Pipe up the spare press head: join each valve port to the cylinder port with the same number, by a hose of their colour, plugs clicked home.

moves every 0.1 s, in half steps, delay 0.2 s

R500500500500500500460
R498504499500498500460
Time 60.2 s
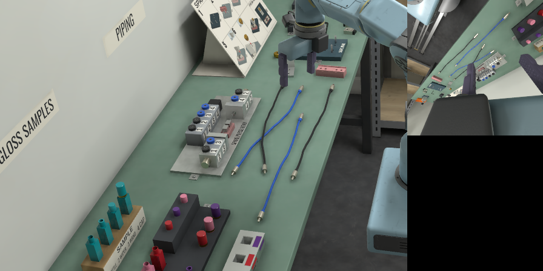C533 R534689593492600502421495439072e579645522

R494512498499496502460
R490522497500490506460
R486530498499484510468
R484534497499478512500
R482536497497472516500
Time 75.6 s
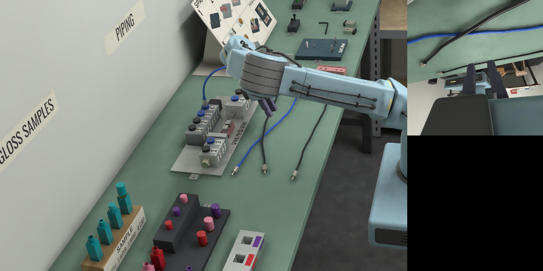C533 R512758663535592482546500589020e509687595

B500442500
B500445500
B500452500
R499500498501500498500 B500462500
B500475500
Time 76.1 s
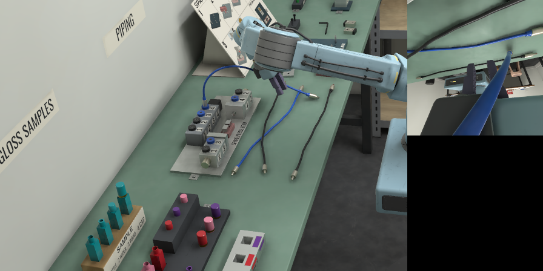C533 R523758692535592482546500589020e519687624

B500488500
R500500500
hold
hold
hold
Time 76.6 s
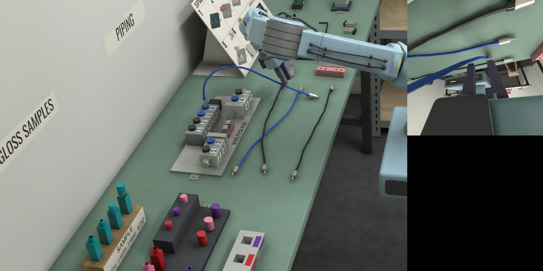C533 R526758703536592482546500589020e523687635

hold
R504500499500496500500
R509500498501490498500
R516500496499482498500
R524502495499474496500
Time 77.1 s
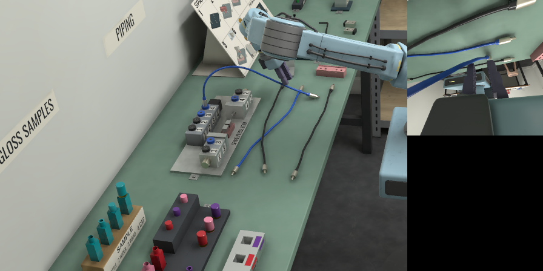C533 R527758703536592483544500590020e523687635

R531506494500468494500
R533512493498464493500
R533516495498468493500
R526516495499472496500
R518512497499480496500
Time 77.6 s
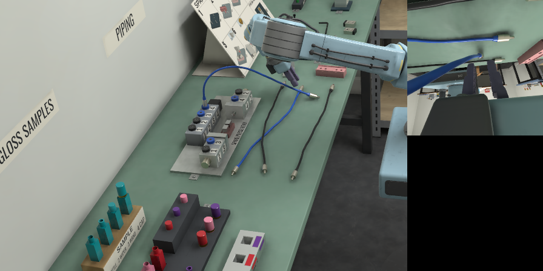C533 R535760701544589492518500598020e524686630

R511508499501488498500
R504504499
hold
R500500500
hold
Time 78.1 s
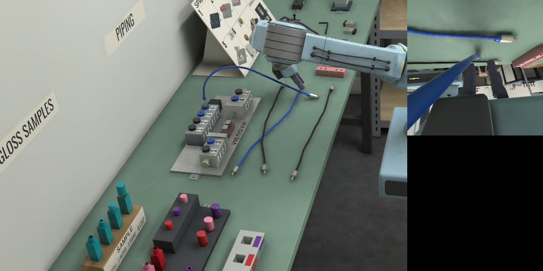C533 R538762701546589498505500600020e524686626

R502502501
R504506499500498500500
R509512498499496502500
R514522496499494504500
R518530497
R515526498499498502500
R510520501
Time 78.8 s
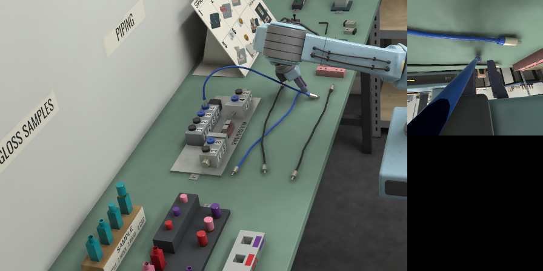C533 R540766700545589499502501600020e524686626

R504510499
hold
R500500500
R500500500
R500500500500498500479
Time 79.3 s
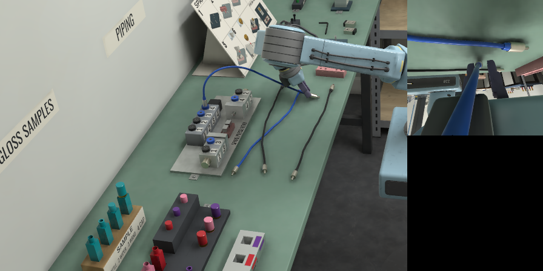C533 R542770700544590499501501600020e523688627

hold
hold
hold
hold
hold
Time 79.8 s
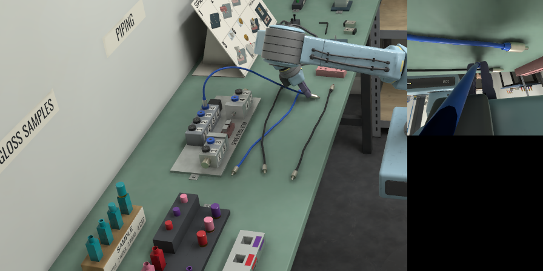C533 R542770700544590499500501600009e523688627

hold
R500492500501502502500
R498482499501502504500
R492470498501504511500
R480466496503506518500
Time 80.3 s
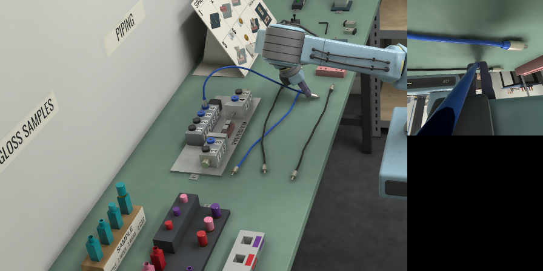C533 R542768700543590499501500600008e523688626

R462468493505508526500e517464484
R446474491506508531500
R436478490507508533500
R434478491506510535500
R434478489506510535500
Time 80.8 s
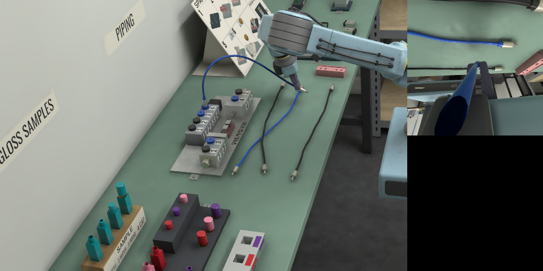C533 R533760698523597501507497600008e527679623

R436476490506510535500
R438474490506510535500
R440472491506510535500
R440470491506510535500
R438470490506510535500
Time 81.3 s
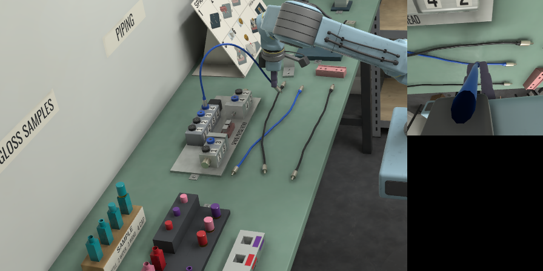C533 R515754696490599507518495598008e532671618

R436470490506510535500
R436470490506510535500
R434474491506510535500
R436480492505510533500
R449496496504508528500
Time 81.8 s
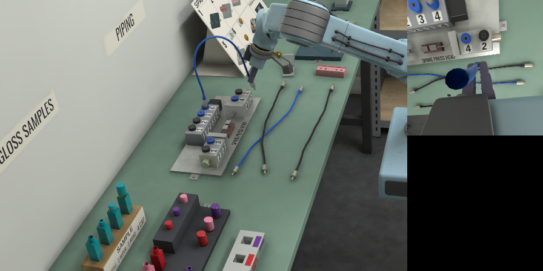C533 R497746693459590515528497596008e535668612

R463510500505506524500
R477518502504504516500
R489518501502502509500
R496512501
hold
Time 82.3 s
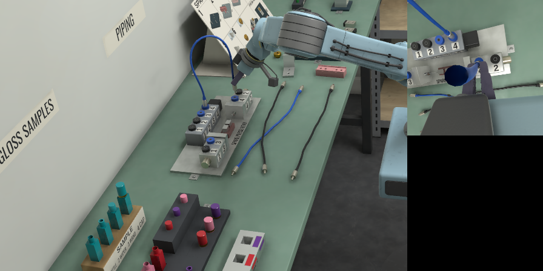C533 R486746692442579521534500594008e533673608

hold
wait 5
R498504499499500502500
R496508499
R498510499499500502500
R498510499
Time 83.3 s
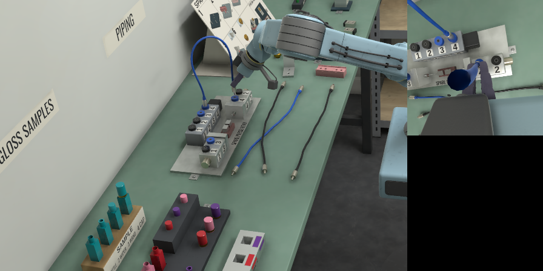C533 R486748692441578521534500594008e532675608

R500512500
R500516500
R500518500
R500522500499500498500
R500528500497500495500
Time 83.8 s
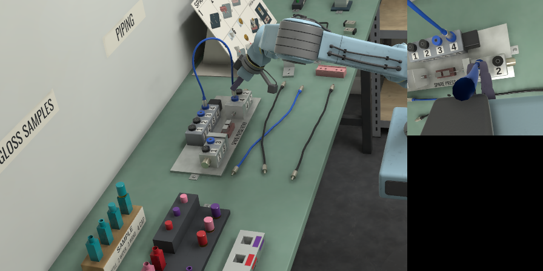C533 R486751692439577521534501594008e530677608

R499532498495500494500
R499538498
R499544498
R499544498
R498534499
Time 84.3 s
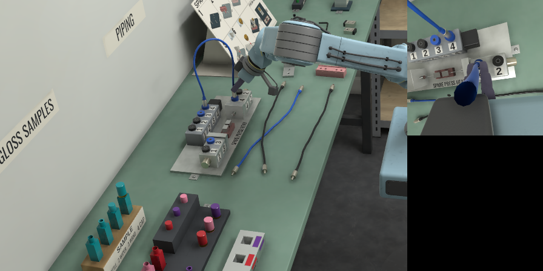C533 R486752692439576521534502594008e529679609

R498524499
R498514499498500493500
R496504499499500496500
R496496499501500498500
hold
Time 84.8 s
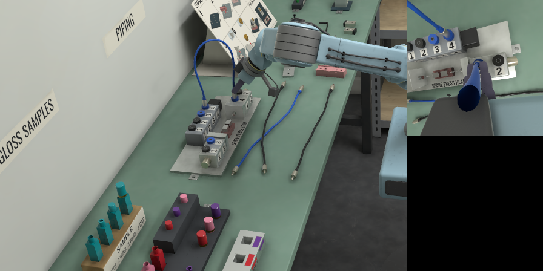C533 R486753692439577521534502594008e529679608

R498494499
hold
hold
R498494499499500502513
hold
hold
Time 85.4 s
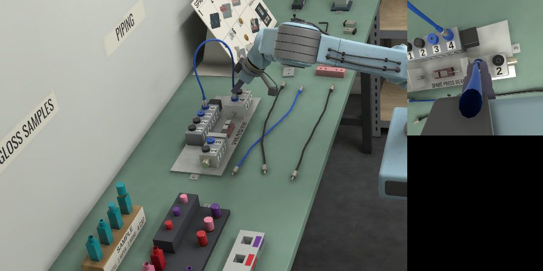C533 R486753692441578521534501594008e529679608

hold
R502498499502498501500
R507492496502498499500
R514486494504494493500
R523482492506488485500
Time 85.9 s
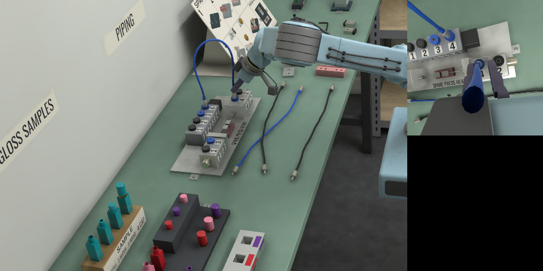C533 R486752692440577521534501594021e530679608

R533486495508486479500
R540494499512482474500
R547504503513478470500
R550510506513478470500
R550512506512480472500
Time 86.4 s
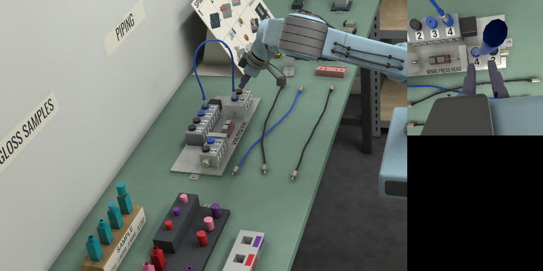C533 R493749691450584520523490597021e533673606

R550514506513480470500
R550514506513480470500
R548512508512480472500
R548512508512478472500
R546512505513478470500
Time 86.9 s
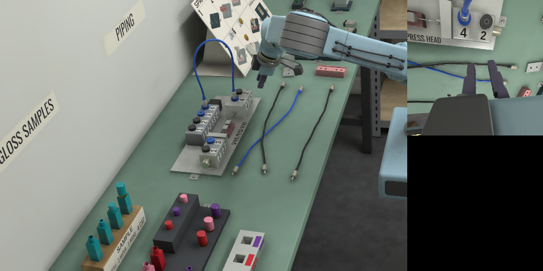C533 R507752693470593523498475597021e534673606

R544512505515480471500
R544512505515480471500
R544512505512480472500
R544510505512480472500
R544510505513480470500
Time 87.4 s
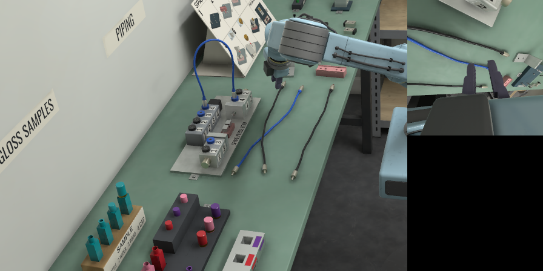C533 R520755694491594531471467590021e533676603

R545510503513480470500
R545508503512480472500
R545508503515478471500
R545508503515478471500
R548508501513480470500
